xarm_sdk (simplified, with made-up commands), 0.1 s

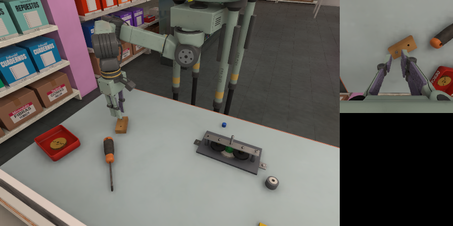R 631 -52 62, 0 0 -100, 99 14 0, 24. Base. Camera 1002 440 520, -64 -45 -63, -57 82 0
arm.set_servo_cartesian([631.4, -51.6, 62.2, -179.9, 0.1, 98.0])
arm.set_gripper_position(167)
base.move(0.0, 0.0, 0.0)

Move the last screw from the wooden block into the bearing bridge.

arm.set_servo_cartesian([631.5, -50.8, 59.7, -179.9, 0.2, 97.9])
